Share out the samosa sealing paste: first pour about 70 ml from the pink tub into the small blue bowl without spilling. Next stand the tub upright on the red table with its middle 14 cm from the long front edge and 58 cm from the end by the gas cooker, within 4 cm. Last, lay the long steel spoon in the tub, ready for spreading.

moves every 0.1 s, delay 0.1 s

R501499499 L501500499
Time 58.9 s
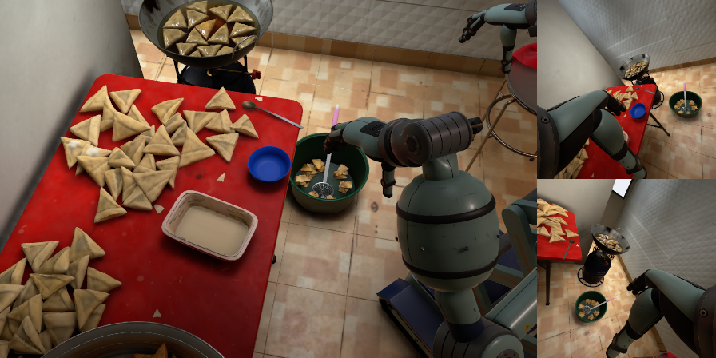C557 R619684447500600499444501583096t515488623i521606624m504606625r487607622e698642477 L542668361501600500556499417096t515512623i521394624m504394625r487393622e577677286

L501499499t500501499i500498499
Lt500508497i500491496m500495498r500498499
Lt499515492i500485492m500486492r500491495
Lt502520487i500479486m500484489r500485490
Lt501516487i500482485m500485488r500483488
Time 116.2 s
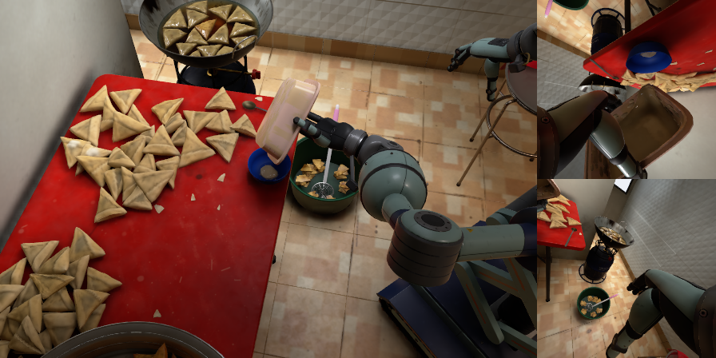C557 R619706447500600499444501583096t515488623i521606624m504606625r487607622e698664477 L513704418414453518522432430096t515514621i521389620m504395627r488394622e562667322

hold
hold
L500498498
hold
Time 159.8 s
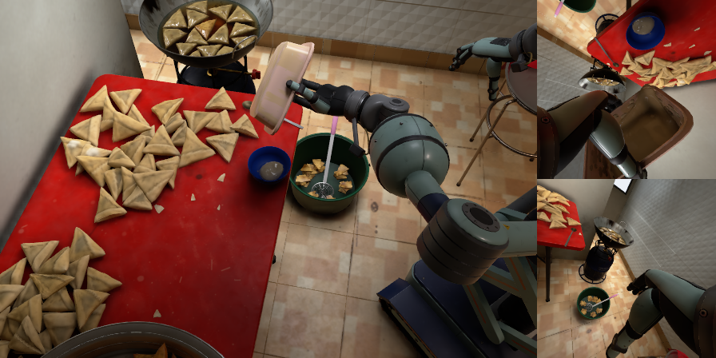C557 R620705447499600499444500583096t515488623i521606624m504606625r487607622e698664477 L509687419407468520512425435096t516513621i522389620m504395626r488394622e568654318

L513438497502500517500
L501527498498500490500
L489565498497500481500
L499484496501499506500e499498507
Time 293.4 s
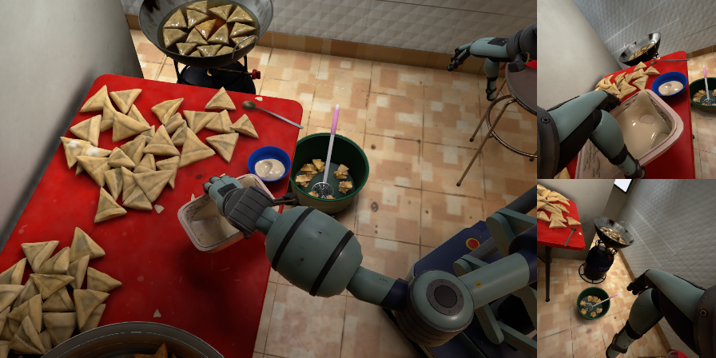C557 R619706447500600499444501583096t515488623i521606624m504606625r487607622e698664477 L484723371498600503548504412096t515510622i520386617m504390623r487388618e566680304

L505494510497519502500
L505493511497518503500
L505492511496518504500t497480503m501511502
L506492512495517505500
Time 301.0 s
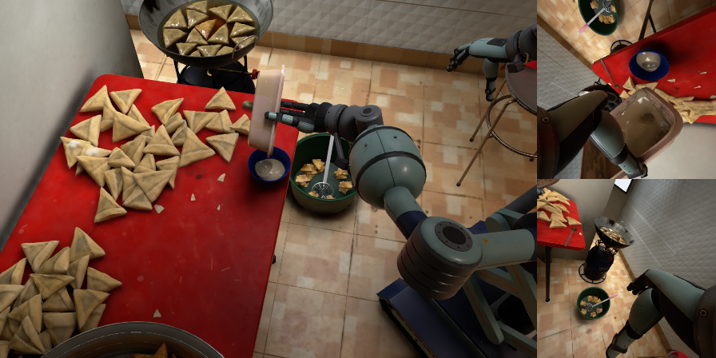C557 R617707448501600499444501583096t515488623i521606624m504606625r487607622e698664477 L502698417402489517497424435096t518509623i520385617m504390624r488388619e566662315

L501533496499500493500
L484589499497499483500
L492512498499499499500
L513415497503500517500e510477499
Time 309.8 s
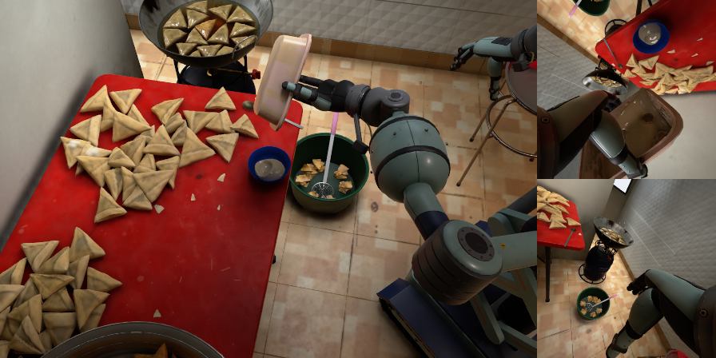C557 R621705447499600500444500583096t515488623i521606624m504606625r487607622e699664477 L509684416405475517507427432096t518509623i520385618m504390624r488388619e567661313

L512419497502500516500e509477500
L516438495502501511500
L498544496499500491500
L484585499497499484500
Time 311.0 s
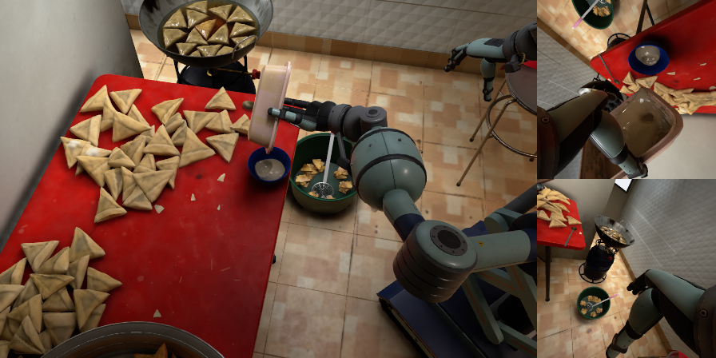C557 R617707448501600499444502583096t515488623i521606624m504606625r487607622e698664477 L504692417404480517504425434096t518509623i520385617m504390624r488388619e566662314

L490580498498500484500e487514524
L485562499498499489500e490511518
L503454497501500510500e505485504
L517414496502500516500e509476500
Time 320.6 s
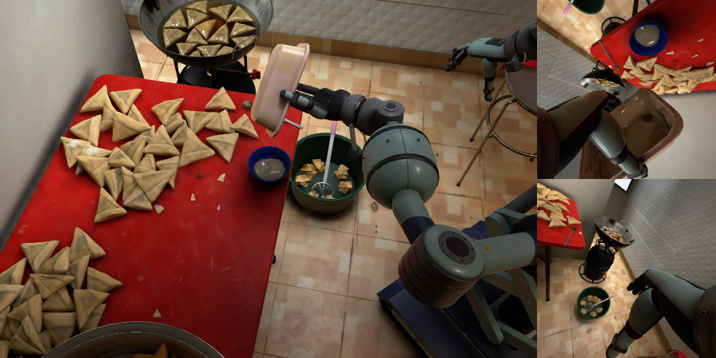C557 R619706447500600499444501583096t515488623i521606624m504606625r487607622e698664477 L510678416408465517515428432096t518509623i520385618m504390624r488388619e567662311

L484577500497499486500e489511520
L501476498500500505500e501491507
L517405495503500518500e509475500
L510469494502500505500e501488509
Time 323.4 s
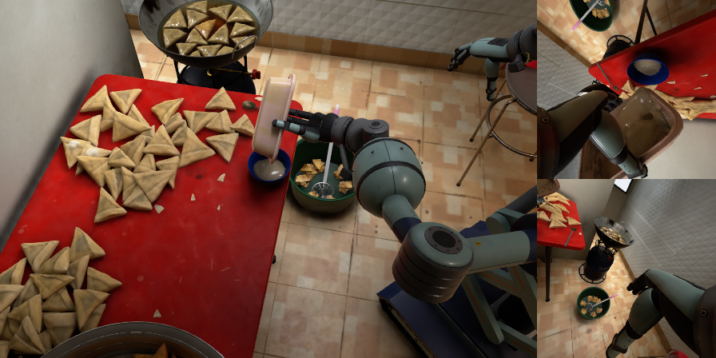C557 R619706447500600499444501583096t515488623i521606624m504606625r487607622e698663477 L506705416403483517502425434096t518509623i520385618m504390624r488388619e564667316

hold
hold
hold
hold
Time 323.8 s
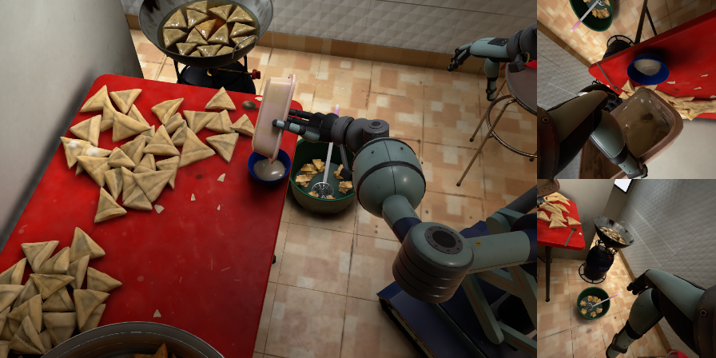C557 R619706447500600499444501583096t515488623i521606624m504606625r487607622e698663477 L506705416403483517502425434096t518509623i520385618m504390624r488388619e564667316

hold
L508443497502500511500
L516388496503500522500e511473495
L514420495502500515500e508478500
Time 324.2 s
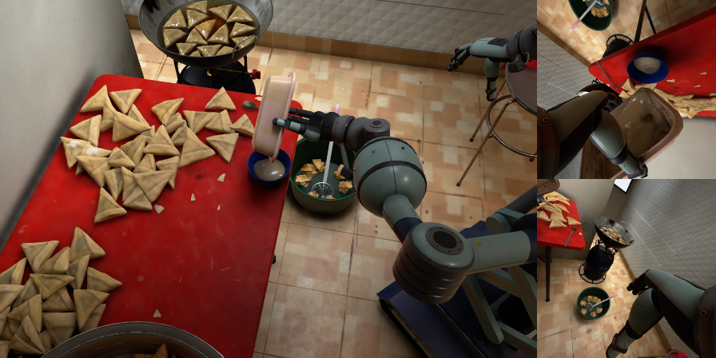C557 R619706447500600499444501583096t515488623i521606624m504606625r487607622e698664477 L507698416404477517506426433096t518509623i520385618m504390624r488388619e565665314

L499526497499500495500e495499515
L485591500498500483500e487513526
L493528499499500495500e495500515
L511426496502500514500e507479502
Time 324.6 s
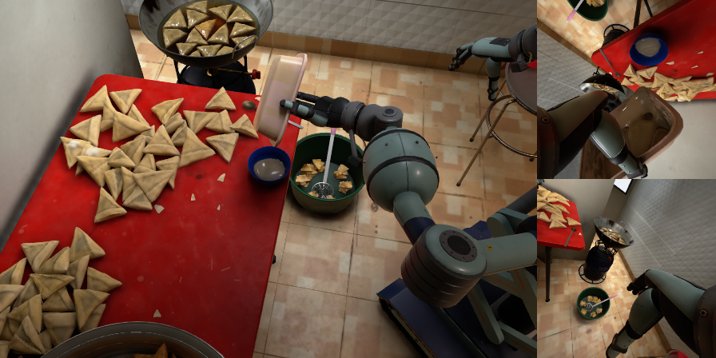C557 R619706447500600499444501583096t515488623i521606624m504606625r487607622e698663477 L507696416404476517507426433096t518509623i520385618m504390624r488388619e565665314

L515424495
L501524496500500495500
L484593500497500482500
L491530499499499495500
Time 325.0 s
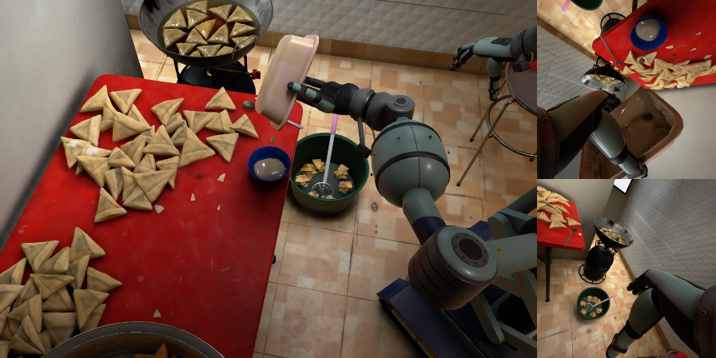C557 R620705447500600499444500583096t515488623i521606624m504606625r487607622e698663477 L510683416407468517512428432096t518509623i520385618m504390624r488388619e566663312

L511425497502500515500e507479502
L517423495502500514500e506482502
L501523496499500494500
L484593500497500482500
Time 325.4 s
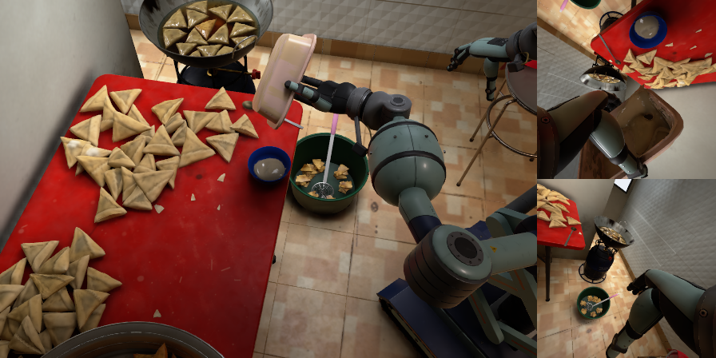C557 R620705447500600499444501583096t515488623i521606624m504606625r487607622e698663477 L511675416408464517516429432096t518509623i520385618m504390624r488388619e567662311

L491531499499499495500
L511425496502500515500
L517422495503500514500
L501523496500500495500e494501516
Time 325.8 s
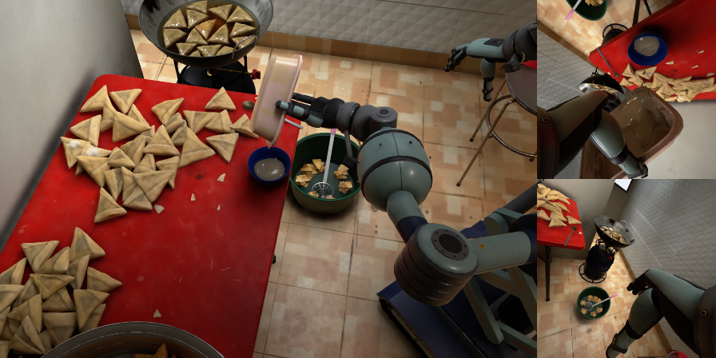C557 R618706448501600499444501583096t515488623i521606624m504606625r487607622e698664477 L508684417407468517512427433096t518509623i520385617m504390624r488388619e567662312

L483594500497500482500e486516525
L490531499499499495500e495501514
L511425496502500515500e507480502
L518423495502500514500
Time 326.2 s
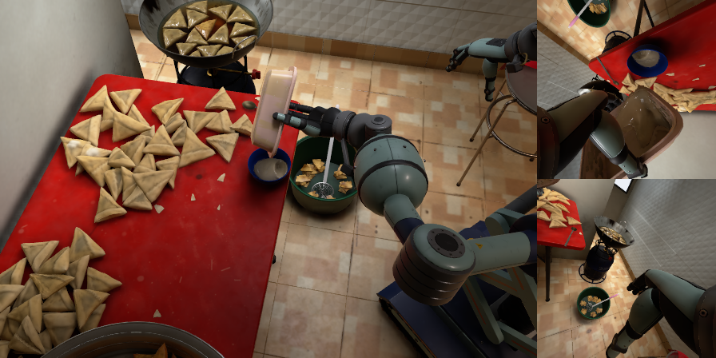C557 R618707448501600499444501583096t515488623i521606624m504606625r487607622e698664477 L506697416404476517507426433096t518509623i520385617m504390624r488388619e565665314

L501524496499500494500
L483594500497500482500
L490531499499500495500
L511426496502500515500e507480501
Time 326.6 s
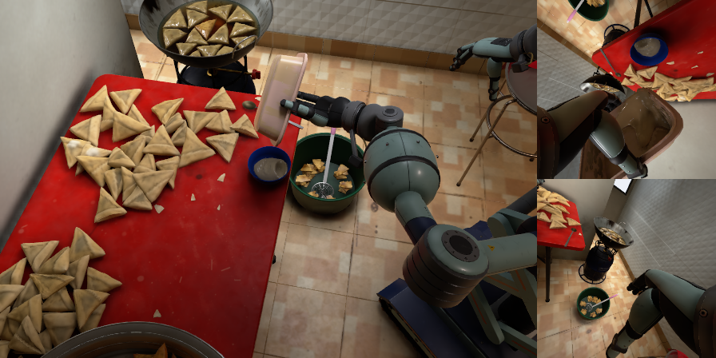C557 R619706447500600499444501583096t515488623i521606624m504606625r487607622e699664477 L507696416404477517506426433096t518509623i520385617m504390624r488388619e565665314

L517423495503500514500e506480503
L502523496500499494500e494501516
L484594500497499482500
L491531500499500495500
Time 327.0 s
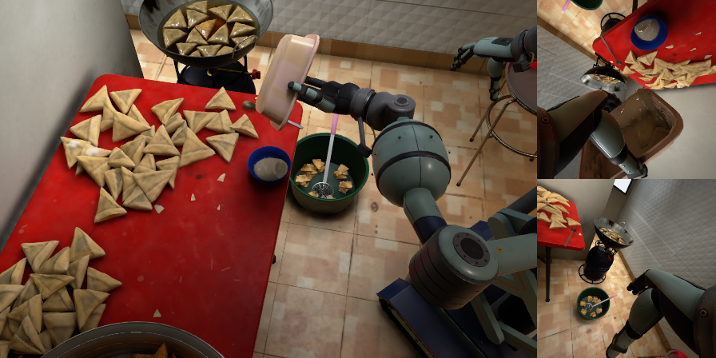C557 R620705447499600500444500583096t515488623i521606624m504606625r487607622e699663477 L511683416406469517512428432096t518509623i520385618m504390624r488388619e566663312

L511424497502500515500
L517423494502500514500
L501523496499500495500
L483594500497500482500
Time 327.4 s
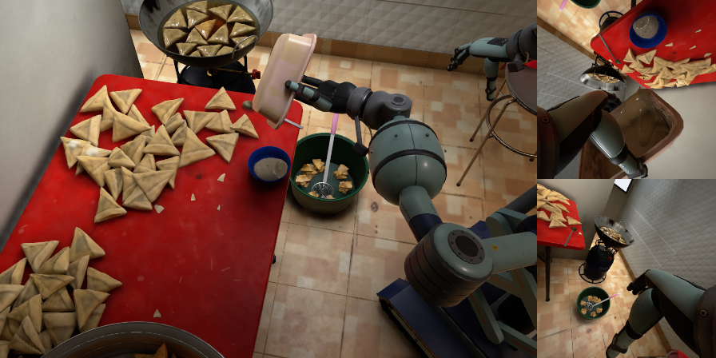C557 R620705447500600499444501583096t515488623i521606624m504606625r487607622e698663477 L511675416408464516516429432096t518509623i520385618m504390624r488388619e567661312

L490532499499500494500e495502514
L511425496502500515500e507482500
L517423494503500514500e506481502
L501523496500500495500e495498516
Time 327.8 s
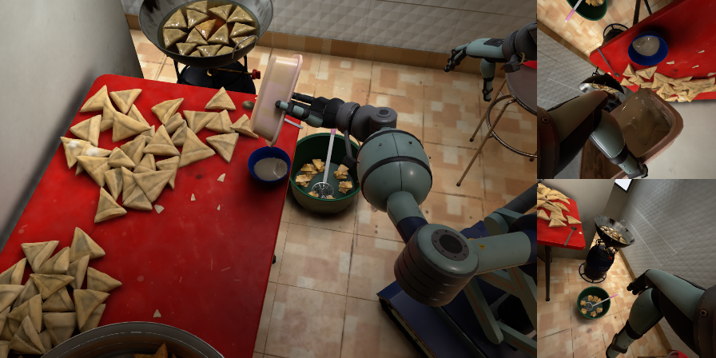C557 R618707448501600499444501583096t515488623i521606624m504606625r487607622e698664477 L508684416407468517513427433096t518509623i520385617m504390624r488388619e567663312

L483594501497500482500e487512526
L491531500498499495500e495500515
L512424496502500515500e507480501
L517423494503500514500
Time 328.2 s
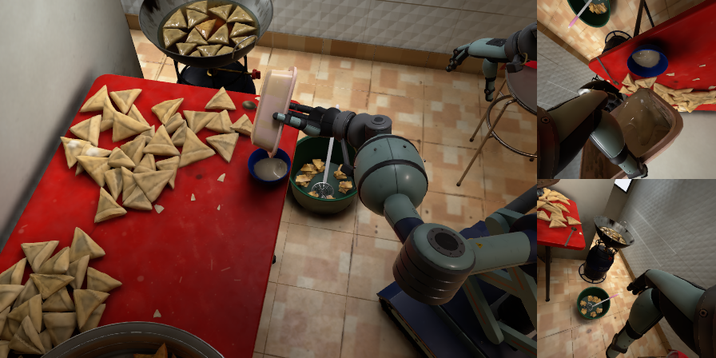C557 R618707448501600499444501583096t515488623i521606624m504606625r487607622e698664477 L506697417404476517507425434096t518509623i520385617m504390624r488388619e565665314

L501523496500500494500
L483594500497500482500
L490531500498499495500
L511425496502500515500e507480502
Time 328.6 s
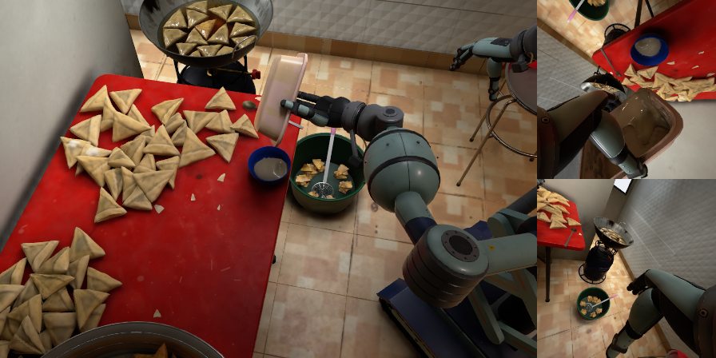C557 R619706447500600499444501583096t515488623i521606624m504606625r487607622e699664477 L507696416404477517506426433096t518509623i520385617m504390624r488388619e565665314

L518422495503500514500e506481501
L501523495500500494500e495501515
L483594500497500482500e488511525
L491531500498500495500e495500515
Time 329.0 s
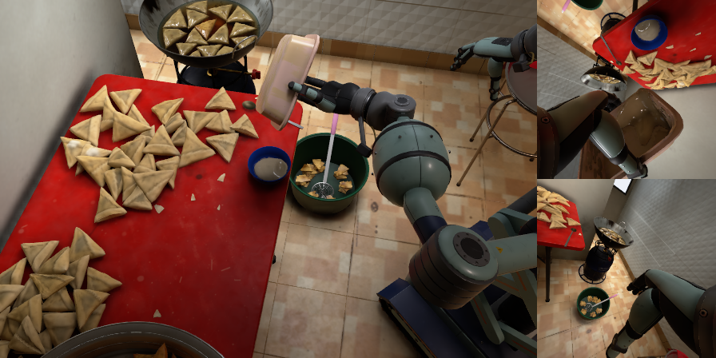C557 R620705447499600500444500583096t515488623i521606624m504606625r487607622e699663477 L511682416406469517512428432096t518509623i520385618m504390624r488388619e566663312

L512424497502500515500e507479502
L517422494503500514500
L501524495499500495500
L483594500497500482500
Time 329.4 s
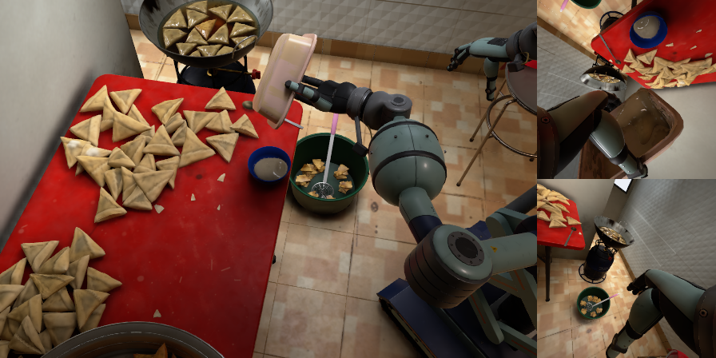C557 R620705447500600499444501583096t515488623i521606624m504606625r487607622e698664477 L511675416408464517516429431096t518509623i520385618m504390624r488388619e567661311

L490531500499499495500
L511425497502500515500e507479502
L517423495502500514500e506481502
L501523496500500494500
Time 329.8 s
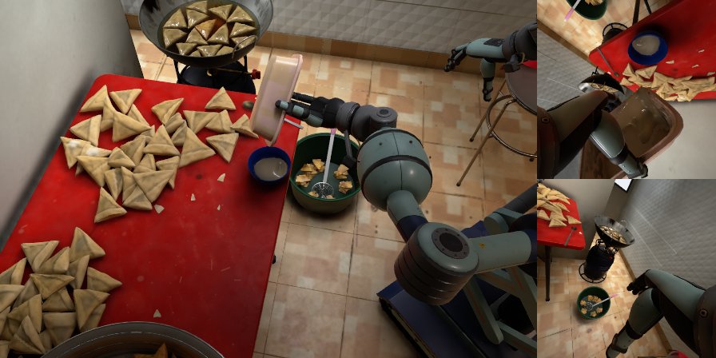C557 R618706448501600499444501583096t515488623i521606624m504606625r487607622e698664477 L508684417407468517513427432096t518509623i520385617m504390624r488388619e567662312

L483594500497500482500
L491530499499499495500
L512425496502500515500e507479501
L517422495503500514500e506481502
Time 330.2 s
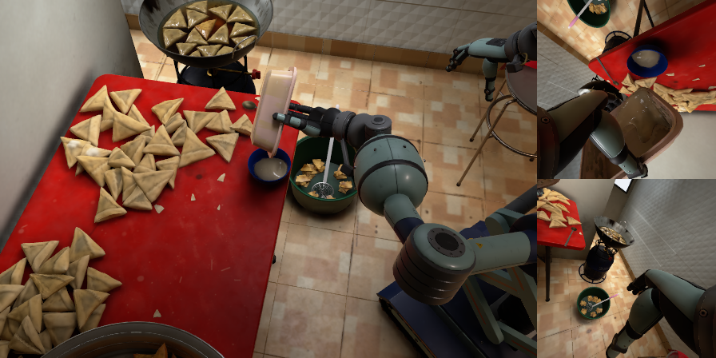C557 R618707448501600499444501583096t515488623i521606624m504606625r487607622e699664477 L506697416404477517507426434096t518509623i520385617m504390624r488388619e565665314

L501523496499500495500
L482603500496500480500
L483585501497500484500
L496530498
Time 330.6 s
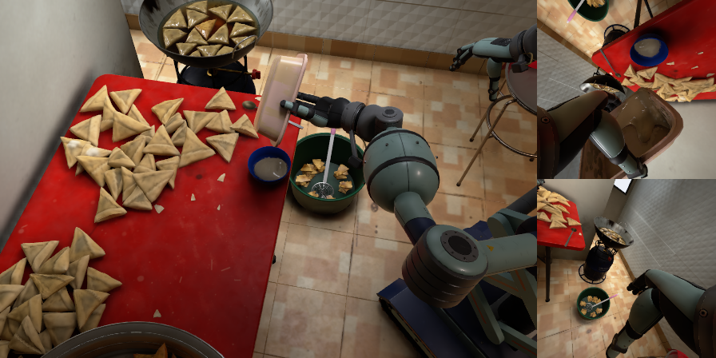C557 R619706447500600499444501583096t515488623i521606624m504606625r487607622e699664477 L507697416404478517505426433096t518509623i520385617m504390624r488388619e565665314

hold
hold
hold
hold
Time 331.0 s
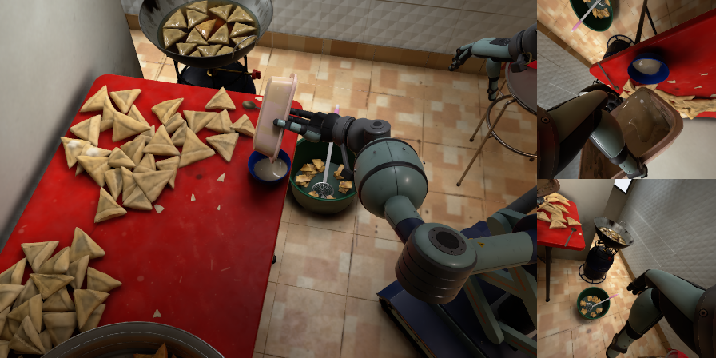C557 R619705447500600499444500583096t515488623i521606624m504606625r487607622e699664477 L507705416403482518502425434096t518509623i520385617m504390624r488388619e564667315

L500499499
L500499498
L498501499
hold
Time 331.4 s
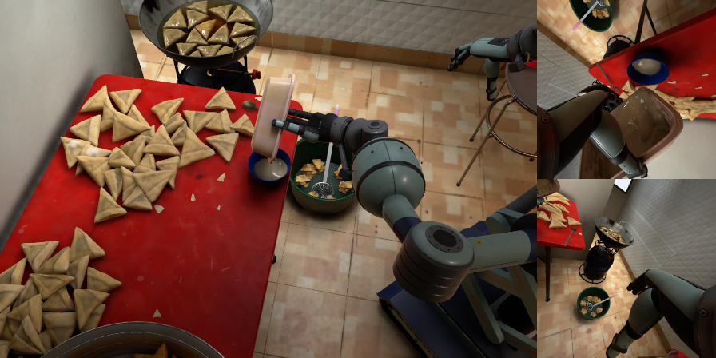C557 R619706447500600499444501583096t515488623i521606624m504606625r487607622e698664477 L506706416403482518502425434096t518509623i520385617m504390624r488388619e564667316

L499500499
hold
hold
hold
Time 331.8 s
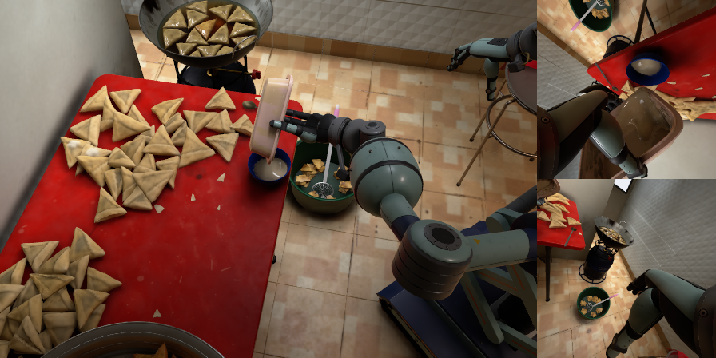C557 R619706447500600499444501583096t515488623i521606624m504606625r487607622e698664477 L505707417403483518502425434096t518509623i520385617m504390624r488388619e564667316

hold
hold
hold
hold
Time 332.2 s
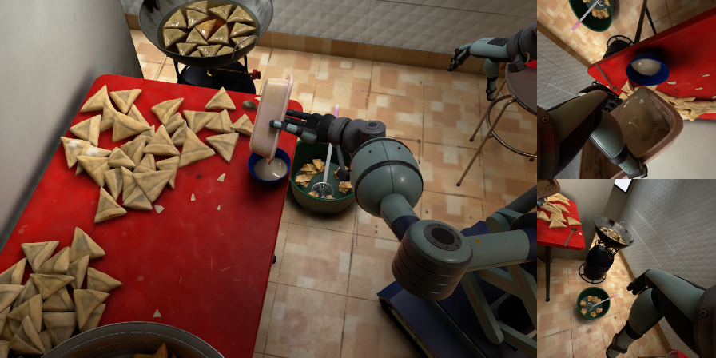C557 R619706447500600499444501583096t515488623i521606624m504606625r487607622e698664477 L505707417403483518501425434096t518509623i520385617m504390624r488388619e564667316

hold
hold
hold
hold
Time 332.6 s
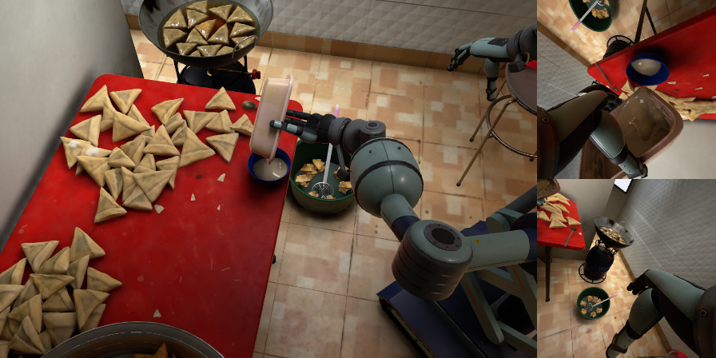C557 R619706447500600499444501583096t515488623i521606624m504606625r487607622e698664477 L505707417403483518502425434096t518509623i520385617m504390624r488388619e564667316

hold
L505441497502499511500
L509384497504499522500e511471497
L505424497502500514500
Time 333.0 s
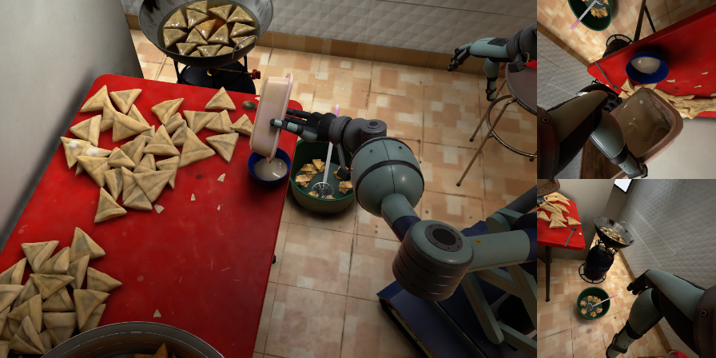C557 R619706447500600499444501583096t515488623i521606624m504606625r487607622e699664477 L505699417404477517506426434096t518509623i520385617m504390624r488388619e565665315

L493535498499500493500
L484590500497500483500
L494518498499500498500
L513418496503500516500e508479500
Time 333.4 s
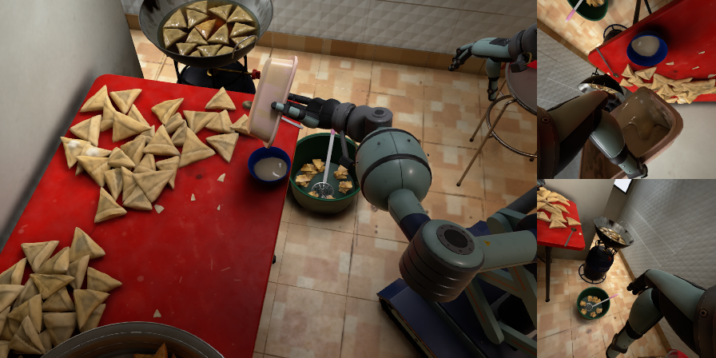C557 R619706447500600499444501583096t515488623i521606624m504606625r487607622e699664477 L503698417404477517506426433096t518509623i520385617m504390624r488388619e565664316

L515433495503500512500e505484503
L499534497499500493500e493503518
L483593500497499482500e487513526
L493520499499499497500e496499514
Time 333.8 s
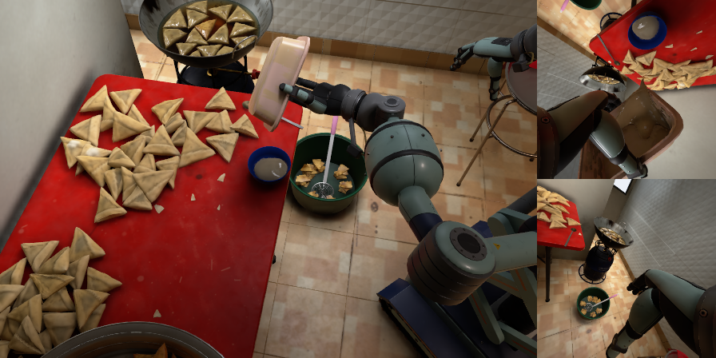C557 R620705447500600499444500583096t515488623i521606624m504606625r487607622e699663477 L507685417406469517511427432096t518509623i520385618m504390624r488388619e566663314

L513417497502500516500
L516429495502501513500
L499533496499500493500
L483594499497499482500
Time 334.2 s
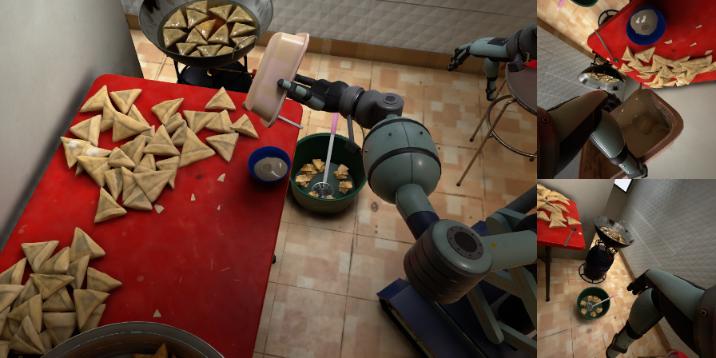C557 R620705447500600499444501583096t515488623i521606624m504606625r487607622e698664477 L508676417408464517516429432096t518509623i520385618m504390624r488388619e567661313

L492520499499500497500
L513416497503500516500e508479498
L516429495503500512500e505484502
L499535497499500493500
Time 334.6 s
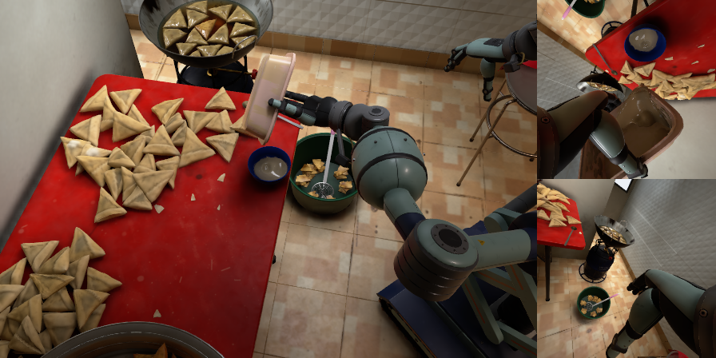C557 R618706448501600499444501583096t515488623i521606624m504606625r487607622e698664477 L505683417407467517513428432096t518509623i520385618m504390624r488388619e566662313

L483594500497500483500
L493520499499500497500
L513417496502500516500e508478500
L516429495502500512500
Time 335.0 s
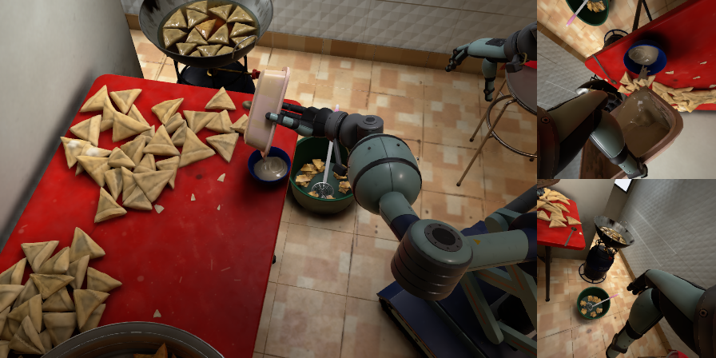C557 R617707448501600499444501583096t515488623i521606624m504606625r487607622e699664477 L502698417404476517507426433096t518509623i520385617m504390624r488388619e565665315

L499533497499500493500
L483593500497499482500
L492521499499499497500
L513416497503500516500e508480499
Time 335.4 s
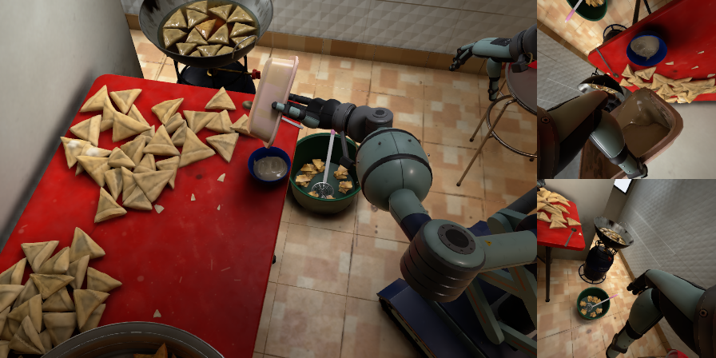C557 R619706447500600499444501583096t515488623i521606624m504606625r487607622e699664477 L503698417404477517506426434096t518509623i520385618m504390624r488388619e564664316

L516430494503501513500
L499534496499500493500
L483594500497499482500
L493520500499500497500
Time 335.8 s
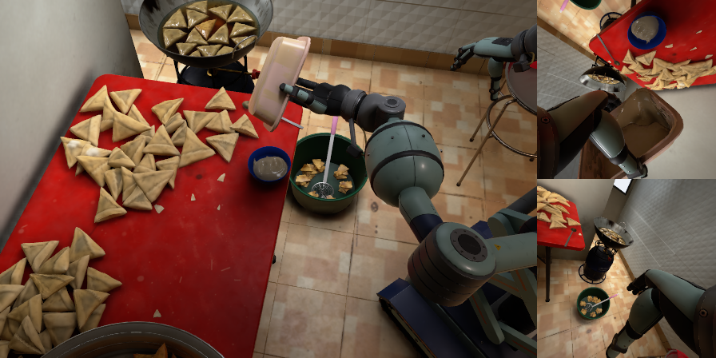C557 R620705447500600500444500583096t515488623i521606624m504606625r487607622e699664477 L506685416406469517511428432096t518509623i520385618m504390624r488388619e566663314

L513417497502500516500e508478498
L516430494502500512500
L499534496499500492500
L483594500497500482500
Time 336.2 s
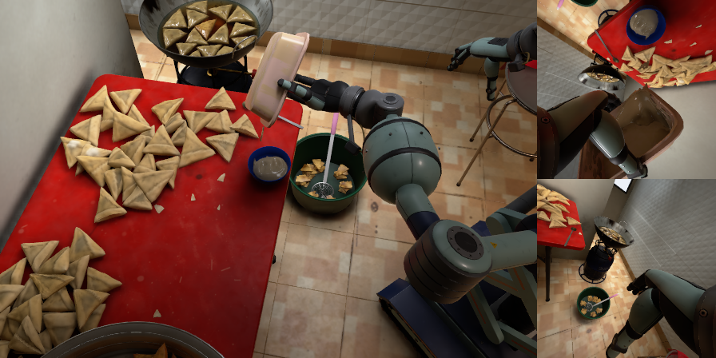C557 R620705447500600499444500583096t515488623i521606624m504606625r487607622e698663477 L508676417408464517516429432096t518509623i520385618m504390624r488388619e567661313

L492520500499500497500
L513417497503500517500e508479500
L516429494503500513500e505484503
L499534496499500493500e493503517
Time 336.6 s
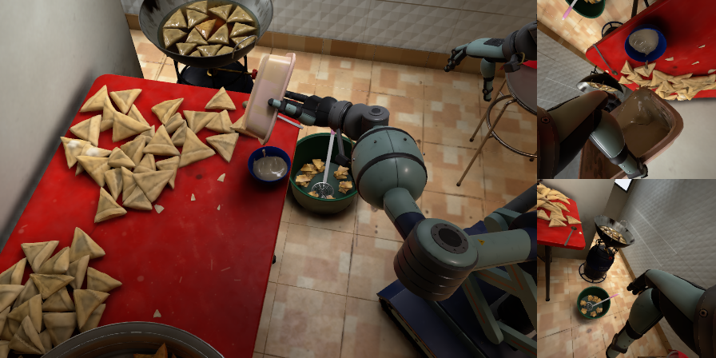C557 R618706448501600499444501583096t515488623i521606624m504606625r487607622e698664477 L505684418407467517513428432096t518509623i520385618m504390624r488388619e566662314

L483593500497499482500e487513526
L493520499499499497500
L513417497502500516500
L516428495502501513500
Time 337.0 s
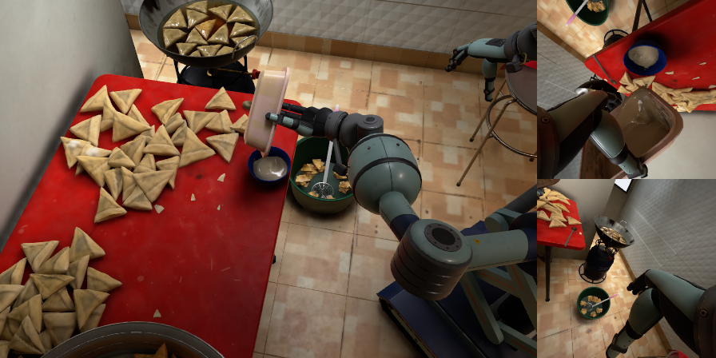C557 R618707448501600499444501583096t515488623i521606624m504606625r487607622e698664477 L502698417404476516507426434096t518509623i520385617m504390624r488388619e565665315

L499533496499500493500
L483594500497499482500
L493520500499500497500e495502513
L513417497503500516500e507482498
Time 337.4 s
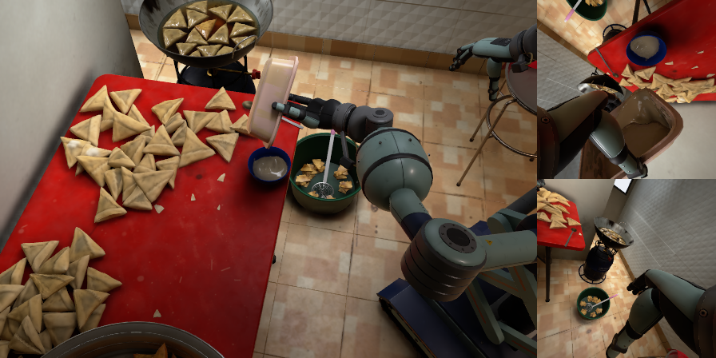C557 R619706447500600499444501583096t515488623i521606624m504606625r487607622e699664477 L503698417404477517506426433096t518509623i520385618m504390624r488388619e565664316

L516430494503500512500
L499534496499500493500
L483593500497500482500
L492520499499500497500
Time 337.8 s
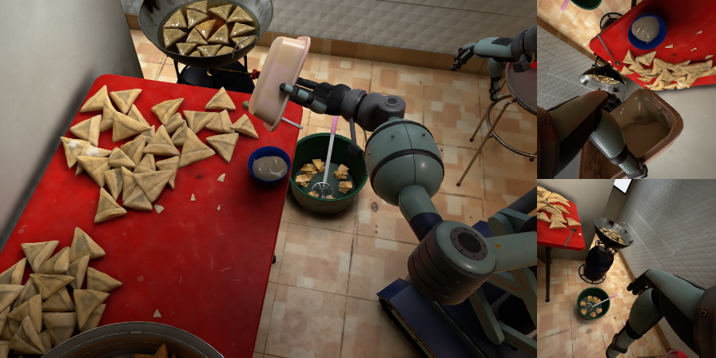C557 R620705447500600500444500583096t515488623i521606624m504606625r487607622e699663477 L507685417406470517511427432096t518509623i520385618m504390624r488388619e566662314

L513417496502500516500e508479500
L516429494502500513500
L499534497499500492500
L483594501497499482500
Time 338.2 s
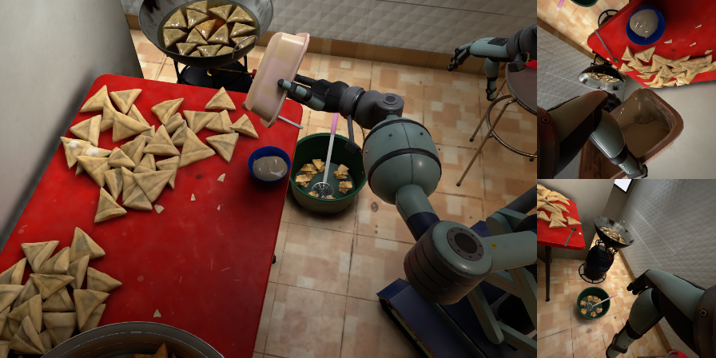C557 R620705447500600499444501583096t515488623i521606624m504606625r487607622e698663477 L508676417408464517516429432096t518509623i520385618m504390624r488388619e567661313

L493521500499499497500
L513417496503500516500e508480499
L516429494503501513500
L499534496499500493500
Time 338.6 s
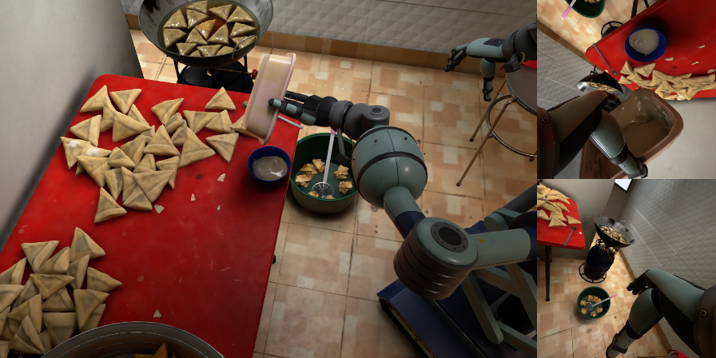C557 R618706448501600499444501583096t515488623i521606624m504606625r487607622e698664477 L505683417407468516513428432096t518509623i520385618m504390624r488388619e566662314

L481606501496500480500
L484580501497500485500
L498525498
hold
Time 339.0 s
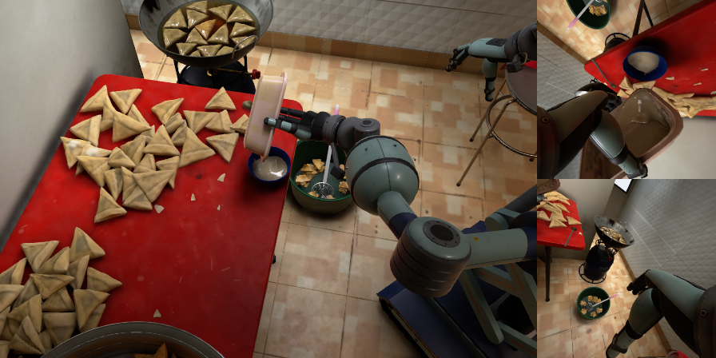C557 R618707448501600499444501583096t515488623i521606624m504606625r487607622e699664477 L501707418403482517502425434096t518509623i520385618m504390624r488388619e564666317

L503496496
hold
hold
L501497498
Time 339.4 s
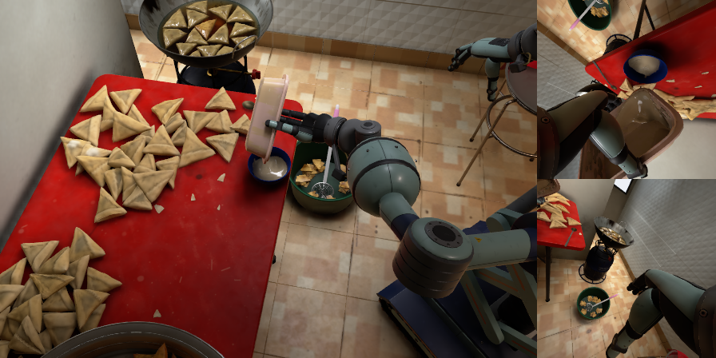C557 R619706447500600499444501583096t515488623i521606624m504606625r487607622e699664477 L502707417403483517502425434096t518509623i520385618m504390624r488388619e564666317

hold
hold
hold
hold
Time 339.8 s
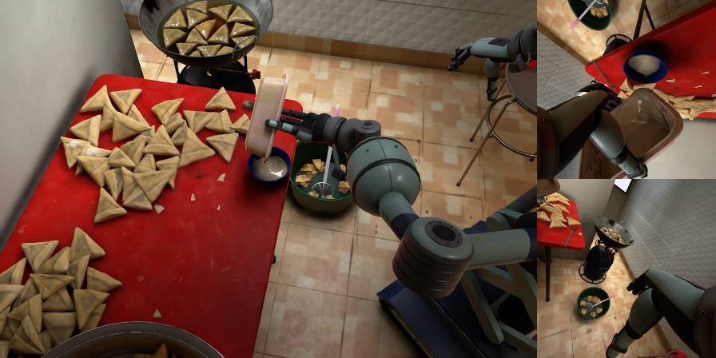C557 R619706447500600499444501583096t515488623i521606624m504606625r487607622e699664477 L502706417403482517502425434096t518509623i520385618m504390624r488388619e564666317

hold
hold
hold
hold
